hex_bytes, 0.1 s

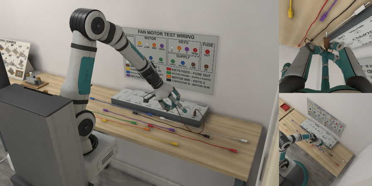R 147 672 1123, 54 84 3, 61 -41 68, 0, tips 0 -6 135, 21 -7 148, 6 5 135, -5 5 136, -111 -36 130. Base. Camera 814, -2 46 89, 100 5 0

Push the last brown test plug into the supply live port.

80E8B282F7567808CBF028008008007E98087F8800800800800800800800800800800800800
